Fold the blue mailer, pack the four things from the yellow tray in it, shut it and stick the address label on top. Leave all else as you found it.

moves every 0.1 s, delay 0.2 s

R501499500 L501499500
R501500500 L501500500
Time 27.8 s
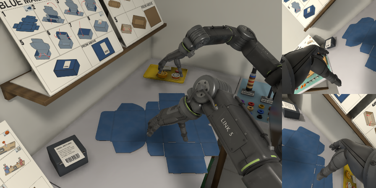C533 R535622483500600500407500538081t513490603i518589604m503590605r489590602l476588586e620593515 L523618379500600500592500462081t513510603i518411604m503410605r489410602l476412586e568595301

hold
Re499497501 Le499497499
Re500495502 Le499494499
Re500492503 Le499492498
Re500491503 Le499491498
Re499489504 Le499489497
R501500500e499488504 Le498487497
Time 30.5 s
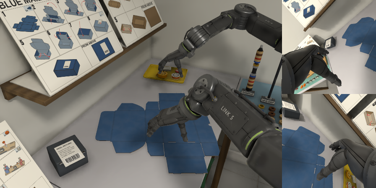C533 R535623483500600500408500538081t513490603i518589604m503590605r489590602l476588586e618570520 L523618379500600500592500462081t513510603i518411604m503410605r489410602l476412586e566570297

hold
R501501503500499500500 L502502502m500501500r500501500
R499513516500494498500t500506501i500494501m500494500r500494500l500496502 L504517511499499498500t500494501i500506501m500506500r500506500l500504502e487499510
R498527532500487497500t500511501i500489501m500488500r500488500l500491504 L506536522498499496500t500489501i500511501m500512500r500512500l500509504e474501522
R496539545500482495500t500508501i500488501m500488500r500488500 L508550531497499495500t500492501i500512501m500512500r500512500e464503534
R496545552500479495500t500505500i500496500m500495500r500496500l500495503 L509558536497499494500t500495500i500504500m500505500r500505500l500505503
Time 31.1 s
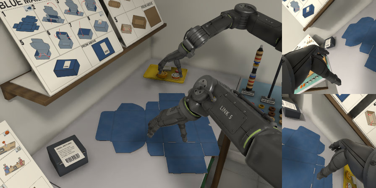C533 R535625486502600500406502533075t513495604i518582606m503584605r490584602l476583588e619571521 L523622382502600499593498462075t513505604i518418605m503417605r490416602l476417588e563569300

R496547554500479494500t500501500i500501500r500497500l500497502 L510560537498499494500t500499500r500503500l500503502
R496546554500479495500t500511501i500496500m500498500 L510561536498499493500t500489501i500504500m500502500
R496546553500479495500t500502500i500499500 L510561536498499493500t500498500i500501500m500502500
R496546553500479495500t500510500i500496500m500497500 L510561535498499494500t500491500i500504500m500503500e467518556
R496546553500479495500t501523497i500489500m500493499 L510561534498498494500t501478498i500511500m500507500
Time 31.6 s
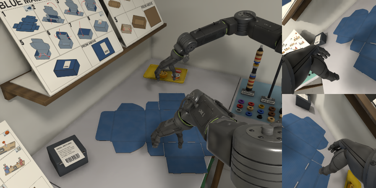C533 R533645509511599501401511503058t513505605i518576606m503576605r490576602l476577591e623580524 L527648397512599495592487464058t513495605i518425606m503424605r490424602l476423591e548573317

R496546553500479495500t500503500i500498500m500498500 L510560532499499495500t500502500i500499500m499500500
R496547550500479495500t500490499i500504499m500502500 L509559526499499496500i500496500m500498500
R497548545501481495500t499484500 L509557520499499497500t499514500
R499549536501484496500t500491500i500503500 L508552512e493531528
R501549527501488498500 L507546506
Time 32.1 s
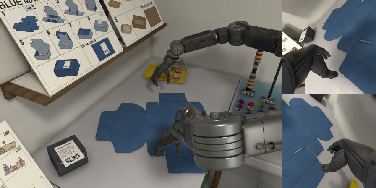C533 R531662527517598504404518478056t513506604i518575605m503575605r490576602l476577591e615593520 L530669408518598493592480466057t513495605i518425606m503425605r490424602l476423591e539584336

R504547517501492499500 L506538502
R506543509501495499500 L505529500501500500500
R506536502 L504519499
R505529499
R504518498
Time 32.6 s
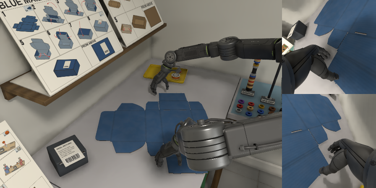C533 R532681535519598507408520467060t513503605i518575606m503576605r490576602l476577591e606607510 L532683409519598493592480466060t512497605i517425606m503424605r490424602l476423591e538593342

hold
Ri500501500 L501505499i501500500
R502505499
hold
hold
R504504494i500502500 L504504499
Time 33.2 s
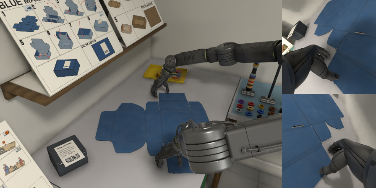C533 R532683535518598507408519467059t513503605i518574605m503575605r490576602l476577591e603609506 L532684409518598494592481466060t512497605i517425605m503424605r490424602l476423591e538593342

R508502488 L507503499i501499500
R511501483m500501501e525489526 L509502498
R514501479i502503500e525487524 L510501497499501498500
R518500478500501499500 L509501495499502498500m500501501
R522500477499503499500i502502500 L507500493499504498500i501503501
R526500477499505499500 L505500490499505498500i501504501e503502488
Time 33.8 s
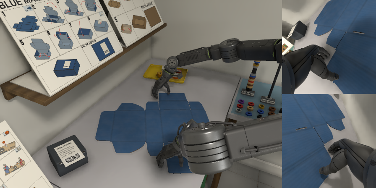C533 R534683531518598508408520467060t513503605i517576605m503575605r490576602l476577591e612606515 L534683409518598494592481466062t512497605i518422605m503424605r490424602l476423591e538594341

R530500477499507499500i501499500m501501500 L503500487499506499500i500503500m500502501e504503485
R532500477499508499500 L500500484499506499500e505502481
R533500476499508499500 L498500483499507499500
R533500476499508498500i500498500 L497500482500508499500i499499500m499500500
R533501476499508499500 L496500482500508500500m499499500e506498480
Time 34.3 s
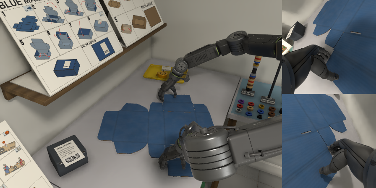C533 R544683523519598506405519475062t513503605i518577605m504576605r490576602l476577591e624600523 L535683405518598492589480460059t512497605i518426605m504426606r490424602l476423591e540594335

R533501476499508499500m500499500e520487509 L496500482500509500500e507501479
R533501475499509499500i500499501e520489508 L496500482500508500500m500498500e508502479
R532500475499509499500 L497500483500509500500e508501481
R532500475499508499500 L497500484500508500500
R532501475500508499500i501498500 L497500484500509500500
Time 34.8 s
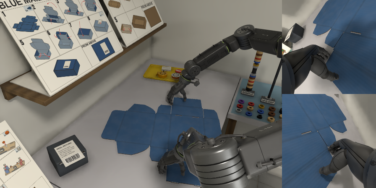C533 R556683514519598503403520486061t513503605i518576605m504576605r490576602l476577591e633595527 L534683399517598490584480450060t512497605i518425605m503425605r490424602l476423591e543594327

R532501475500508499500 L497500484500509500500e507498485
R531501475500508499500 L497500484500509500500e508500484
R531501474499508499500 L497500485499508500500e508501484
R530501474499508499500 L497500485500508500500e508500485
R529501475499508499500 L498500487500508500500e507501488
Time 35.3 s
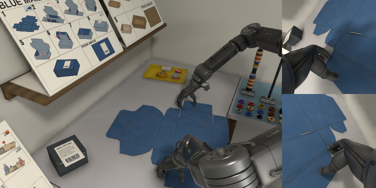C533 R568683505520598501402520496060t513503605i518575605m504576605r490576602l476577591e641595529 L532683393516598488578480440060t512497605i517424605m503424605r490424602l476423591e546593320

R522500482m499500500 L499500490m499499500e506501490
Ri500499500
hold
hold
hold
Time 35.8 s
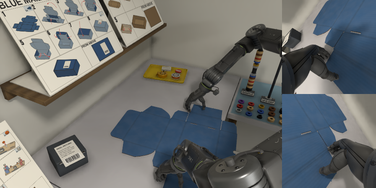C533 R576683498520598499402520504060t513503605i518575605m503576605r490576602l476577591e646596529 L531683389515598487573480434060t512497605i517424605m503424605r490424602l476423591e548593317

Rm501500500
Lm501500500
Ri500500501 L501500499
Ri500500501 Lm501501500
Ri500501500
R501501499i500500499 L501501499
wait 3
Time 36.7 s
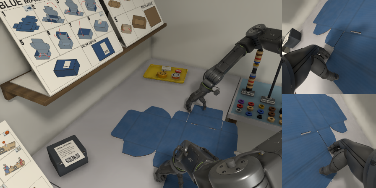C533 R576683498520598499402520504060t513503605i518575605m504575605r490576602l476577591e646596529 L531683389515598487573480434060t512497605i517424605m504424605r490424602l476423591e548593316

L501500499m499500500
R501495499i500501501e498495500 L501495499499500499500e499495502
R501487499e498487500 L501487499e499487502
R501477499e499478500 L501477500e499478501
R501468499i500499500e500472500 L501469500e500471500
R502464499e501468500 L501464500e500468499
R501465499e500468500 L501465500e500467500
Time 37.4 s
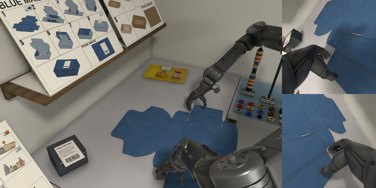C533 R576678498521598499402521504061t513503605i517576606m504576605r490576602l476577591e646591529 L531678388516598486572479434060t512497605i517424605m503424605r490424602l476423591e548588316

R501470499e498469500 L501470500e499469502
R501478499e496475499 L501478499e498475503
hold
hold
hold
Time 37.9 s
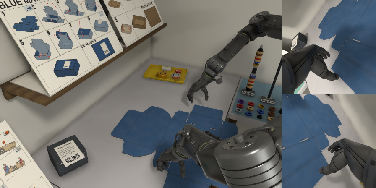C533 R576667498521598499402521504060t513503605i517575606m504576605r490576602l476577591e646580529 L532667388516598486572479434060t512497605i517424605m503424605r490424602l476423591e548577317

hold
hold
R500499500 B497506492
B490519477
B483534460
L501499495 B478544448
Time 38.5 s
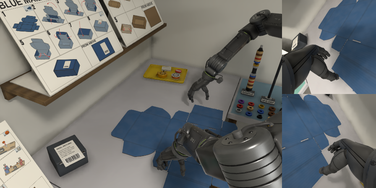C533 R579667498521598498402521506060t513503605i517575606m504576605r490576602l476577591e650579526 L531667389515598485571478433060t512497605i517424605m503424605r490424602l476423591e546577316

B476548443
B477545446
B482536458
B490521475
hold
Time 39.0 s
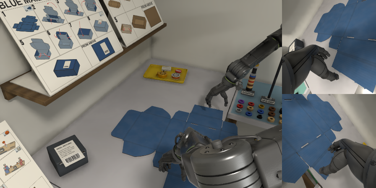C533 R599666481520598495405520525060t513503605i517575606m504576605r490576602l476577591e673579500 L532667384512598483557479420060t512497605i517424605m503424605r490424602l476423591e534577312

hold
hold
hold
hold
R501498497
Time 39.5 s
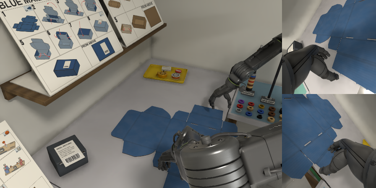C533 R600667483520598494406521525060t513503605i517575606m504576605r490576602l476577591e675579497 L532667386512598482556479420060t512497605i517424605m503424605r490424602l476423591e533577311

hold
hold
hold
hold
hold
